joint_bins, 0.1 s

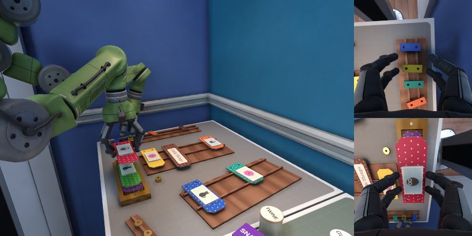R joints -41 -52 71 92 124 143 -7, 272 -30 102, 0 0 -100, -99 15 0, 53, tips 18 -35 147, 18 34 147, -18 34 146, -18 -35 147. L joints 3 -36 83 47 113 148 12, 354 238 54, -33 8 -94, 23 97 0, 63, tips 18 40 147, 18 -39 147, -18 -39 146, -18 40 146. Torso joints 745. Base. Camera 127 -638 386, 46 83 -31, 87 -50 -5

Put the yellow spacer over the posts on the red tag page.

128 128 127 128 128 128 128 77 128 128 128 128 128 128 128 128 128 128 128 128 128 128 128 128 128 128 128 130 128 128 128 128 128 128 128 128 128 128 128 128 128 128 128 128
